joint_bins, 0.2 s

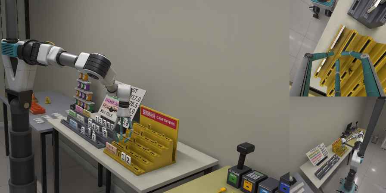R joints 73 93 -107 122 73 -63 48, 334 -500 113, -2 1 -100, 97 -26 -3, 28, tips 0 -21 199, 18 10 199, -18 10 199. Torso joints 528. Base. Camera -898 -1525 774, 79 56 -24, 59 -80 6

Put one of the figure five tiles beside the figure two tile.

128 113 134 134 126 118 149 42 128 128 128 128 128 128 128 128 128 128 128 128 128
